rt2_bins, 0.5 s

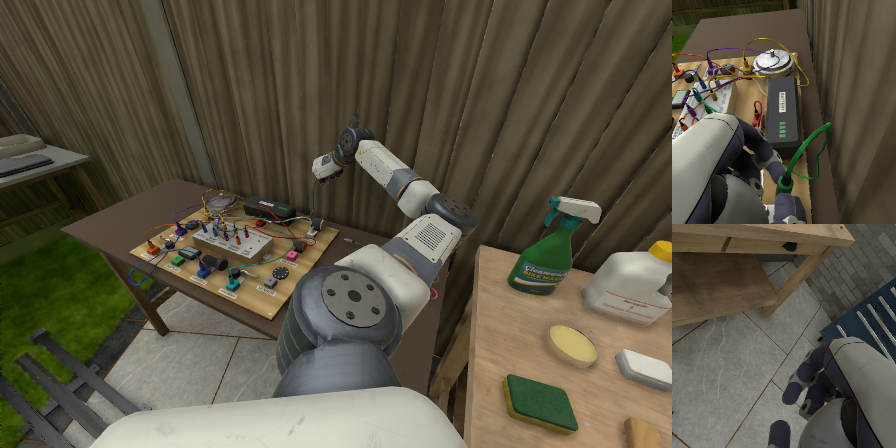R 392 -471 1064, 0 0 -100, 100 0 0, 6, tips 18 32 106, 18 62 108, 7 44 74, -10 40 66, -22 39 59. L 103 884 1036, 15 46 -87, 97 -24 4, 2, tips 17 -35 106, 19 -59 108, 7 -46 63, -10 -43 56, -22 -41 51. Base. Head 85 36. Camera 58 87 1430, 7 80 -59, 100 -9 0

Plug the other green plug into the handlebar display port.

0 128 128 128 128 128 128 237 128 128 128 128 128 128 128 128 128 128 128 128 128 128 128 67 165 160 165 125 123 255 129 123 122 129 132 122 128 128 128 128 128 128 128 128 128 128 128 128 128 128
